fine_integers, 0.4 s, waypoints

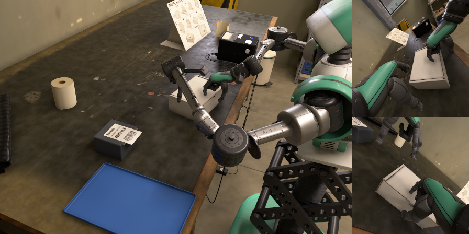R 464 -4 86, 18 2 -98, 98 6 18, 35, tips 15 10 124, 16 79 126, 6 43 74, -10 40 66, -21 39 60. L 554 126 153, 5 -21 -98, -36 91 -21, 96, tips 15 11 123, 23 -105 125, 6 -103 125, -10 -40 66, -22 -39 60. Base. Camera 117 1039 748, 36 -73 -59, -88 -48 5
46385,-394,8582,20654,22022,2115,3548,1544,1045,12425,1571,7861,12553,634,4325,7417,-992,3992,6608,-2094,3931,5974,55433,12622,15350,-5763,30565,-3355,9600,1518,1144,12324,2327,-10481,12458,603,-10341,12513,-1025,-4026,6588,-2170,-3942,5952,0,0,0

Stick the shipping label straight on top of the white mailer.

48571,-4886,13487,18916,23843,1808,3694,1549,1034,12424,1534,8193,12531,635,4330,7391,-998,3983,6593,-2100,3935,5944,54242,17580,15448,-8894,28433,-4298,6188,1531,-914,12433,2320,-8414,12539,605,-8178,12511,-1029,-4033,6567,-2117,-3947,5961,4,-3,2
